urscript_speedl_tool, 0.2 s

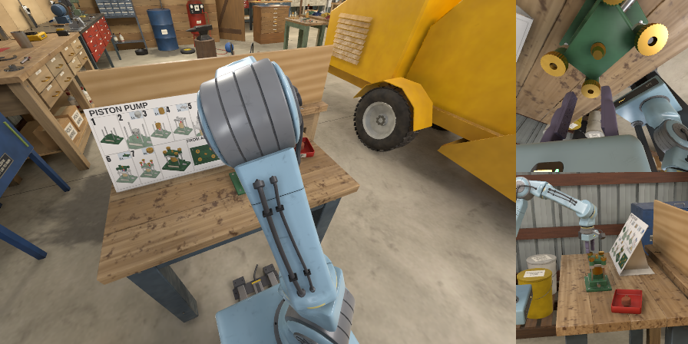R -28 405 518, -1 100 0, 98 1 -18, 38. Base. Camera 572, 0 69 73, 100 0 0

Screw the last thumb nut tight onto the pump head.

speedl(in_tool([0.024, 0.021, -0.113, 0.00, 0.00, -0.55]), a=5)
rq_move(119)
set_base([0.000, 0.000, 0.00])
